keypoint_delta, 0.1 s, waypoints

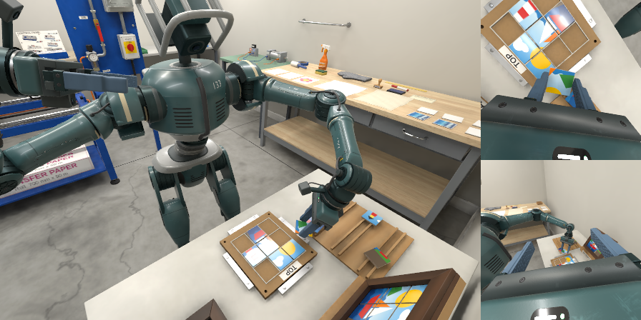R -188 116 388, 96 17 24, 28 -23 -93, 110. L 188 535 445, -37 92 10, 26 0 97, 47. Base. Camera 603, 1 57 82, 100 -1 0

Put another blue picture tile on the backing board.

R499500500 L473499489529502511499502533 B499500500
